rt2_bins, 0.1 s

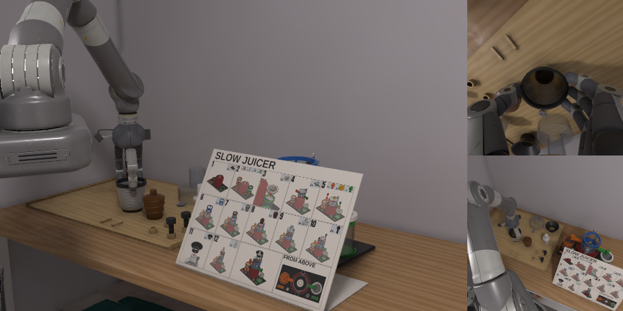R 323 529 108, 0 0 -100, 7 100 0, 88, tips 0 -58 176, 30 45 178, 0 54 178, -30 45 178. Base. Camera 63 -1300 595, 30 93 -22, 95 -31 -2

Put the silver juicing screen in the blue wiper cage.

0 128 128 133 128 128 128 132 128 128 128 128 128 128 128 128 128 128 128 128 128 128 128
